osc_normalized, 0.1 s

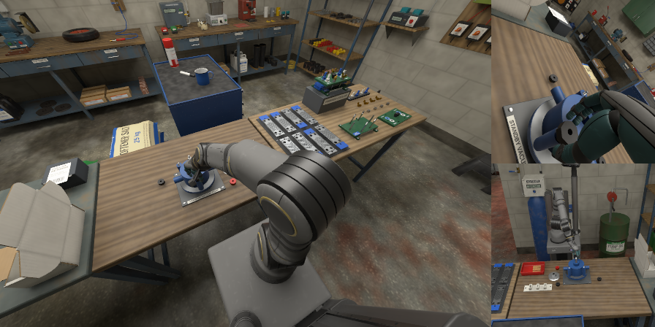R 416 135 130, -1 0 -100, 90 44 -1, 39, tips 12 14 104, 20 64 105, 6 65 105. Base. Camera 7 125 659, 56 -28 -78, -45 -89 0

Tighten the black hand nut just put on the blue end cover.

[-0.002, 0.003, 0.000, -0.002, 0.003, 0.318, 0.04, 0.000, 0.000, 0.000, 0.000, 0.000, 0.000, 0.000, 0.000, 0.000, 0.000, 0.000, 0.000]
